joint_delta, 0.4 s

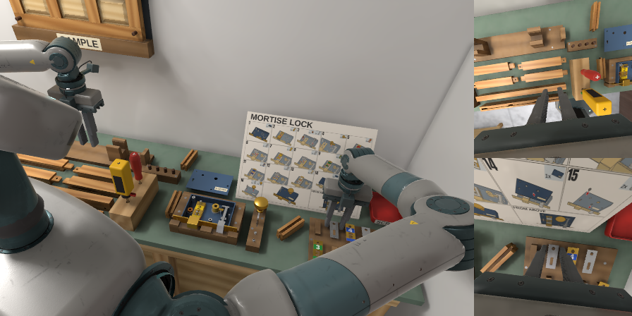R joints 96 41 -116 80 98 -69 20, 688 -338 26, 0 0 -100, 28 -96 0, 34. L joints 130 72 -117 129 -74 92 70, 426 385 231, -1 0 -100, 28 -96 0, 24. Torso joints 689. Base. Camera -41 -332 805, 69 34 -64, 47 -88 5

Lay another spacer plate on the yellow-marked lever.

R500500500499500500499487 B500500500
